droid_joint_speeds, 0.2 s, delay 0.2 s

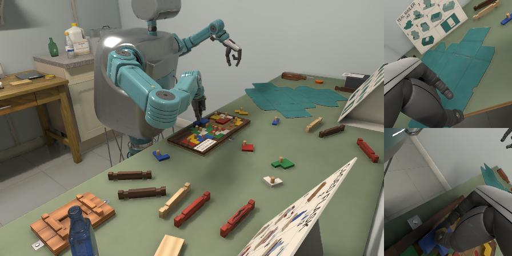R joints 86 41 -89 139 66 -57 11, 324 -31 839, 4 0 -100, 3 100 0, 1, tips 15 36 125, 16 59 126, 7 44 69. L joints 143 111 -103 133 82 -83 22, 380 440 974, 0 0 -100, -100 0 0, 12, tips 15 -27 125, 15 -66 126, 6 -44 74. Torso joints 201. Base. Camera 657 -1071 1310, -30 85 -43, 95 32 -3

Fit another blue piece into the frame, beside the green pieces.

[-0.02, 0.01, -0.01, 0.00, -0.02, 0.01, -0.01, 1.00, 0.000, 0.000, 0.000, 0.000, 0.000, 0.000, 0.000, 0.000, 0.000, 0.00, 0.00, 0.00, 0.00, 0.00, 0.00, 0.00, 0.87, 0.000, 0.000, 0.000, 0.000, 0.000, 0.000, 0.000, 0.000, 0.000, 0.000, 0.000, 0.000, 0.00]
